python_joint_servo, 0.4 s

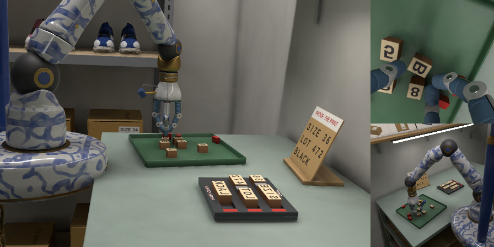R joints -31 30 11 107 -8 44 -37, 406 283 54, 0 0 -100, 12 99 0, 24, tips 0 -44 146, 7 4 146, -8 4 147. Torso joints 537. Base. Camera 259 -1115 372, 14 97 -21, 99 -14 5
arm.servo_j([-0.537, 0.525, 0.187, 1.863, -0.135, 0.770, -0.653])
arm.gripper.move(0.024)
arm.move_thumb(0.000, -0.044, 0.146)
arm.move_index(0.007, 0.004, 0.146)
arm.move_middle(-0.008, 0.004, 0.147)
torso.move(0.537)
base.move(0.000, 0.000, 0.000)

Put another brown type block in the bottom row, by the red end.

arm.servo_j([-0.548, 0.571, 0.178, 1.876, -0.146, 0.712, -0.633])
arm.gripper.move(0.023)
arm.move_thumb(0.000, -0.044, 0.147)
arm.move_index(0.006, 0.004, 0.146)
arm.move_middle(-0.007, 0.004, 0.146)
